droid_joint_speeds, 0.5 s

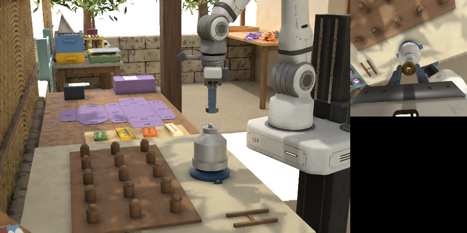R joints 0 0 134 0 47 -144, 390 2 199, 0 0 -100, -58 -81 0, 36. Torso joints 509. Camera 1128 961 511, -52 -81 -27, -84 54 -1

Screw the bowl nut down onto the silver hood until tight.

[0.03, 0.04, 0.02, 0.01, -0.05, -0.06, 0.77, 0.000]
